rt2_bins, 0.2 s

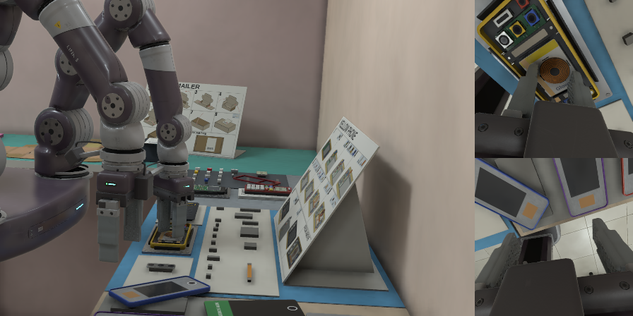R 354 -225 122, 0 0 -100, 0 -100 0, 94. L 325 165 27, 0 0 -100, 82 -58 0, 40. Base. Camera 694 -1142 455, -17 97 -19, 98 18 5

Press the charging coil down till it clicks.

0 128 128 128 128 128 128 0 128 129 129 128 128 143 218 128 128 128
